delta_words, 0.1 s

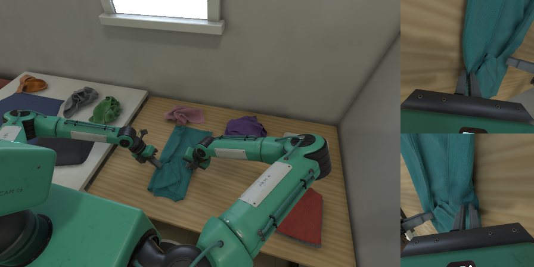R -96 850 507, -43 89 13, 85 45 -26, 8. L -244 848 517, 47 87 -15, 83 -50 -25, 6. Base. Camera 871, -4 77 64, 100 5 0

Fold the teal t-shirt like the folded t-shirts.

R down 3 tipaway 0 open 1 L right 0 tipaway 0 open 15 B500500500
